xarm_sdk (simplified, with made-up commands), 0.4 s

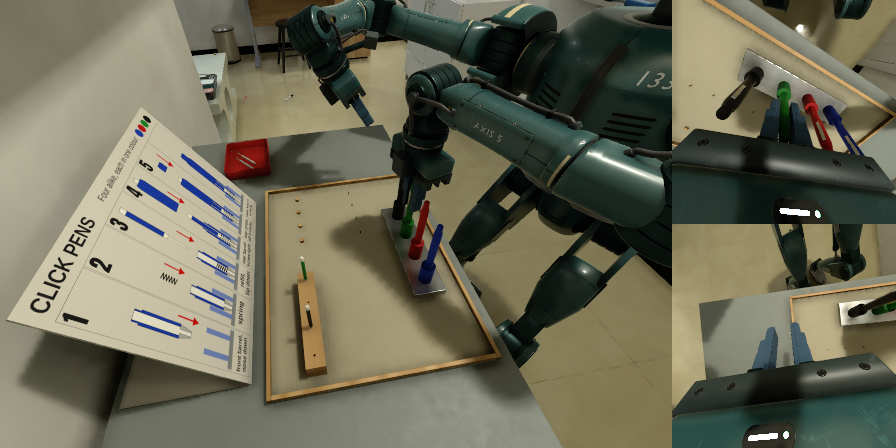R 355 -312 180, -51 15 -85, 28 96 0, 20. L 398 -95 111, 0 0 -100, 12 99 0, 13. Base. Camera 737 210 503, -34 -61 -72, -85 52 -3
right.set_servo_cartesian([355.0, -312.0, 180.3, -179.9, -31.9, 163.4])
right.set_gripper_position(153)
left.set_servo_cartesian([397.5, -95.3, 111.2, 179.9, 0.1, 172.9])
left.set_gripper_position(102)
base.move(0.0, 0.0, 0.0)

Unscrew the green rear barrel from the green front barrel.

right.set_servo_cartesian([355.2, -312.0, 180.5, -180.0, -31.9, 163.5])
left.set_servo_cartesian([398.3, -95.9, 111.2, 180.4, 0.4, 223.8])
left.set_gripper_position(64)
